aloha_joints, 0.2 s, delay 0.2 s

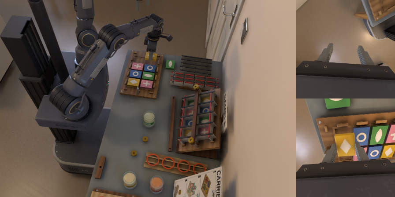R joints -55 71 -6 55 -7 75 58, 399 235 82, -6 -7 -100, -4 -100 7, 48. L joints 23 0 -11 95 -17 74 -71, 321 474 223, 0 0 -100, -64 -77 0, 65. Torso joints 467. Base. Camera 482 -830 1245, -5 55 -83, 99 11 1
[0.406, 0.008, -0.190, 1.658, -0.298, 1.288, -1.232, 0.59, -0.956, 1.238, -0.100, 0.963, -0.115, 1.312, 1.004, 0.44, 0.467, 0.000, 0.000, 0.000]

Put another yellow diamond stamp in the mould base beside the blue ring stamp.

[0.406, 0.008, -0.190, 1.658, -0.297, 1.288, -1.232, 0.59, -0.953, 1.267, -0.105, 0.975, -0.114, 1.260, 1.020, 0.35, 0.467, 0.000, 0.000, 0.000]
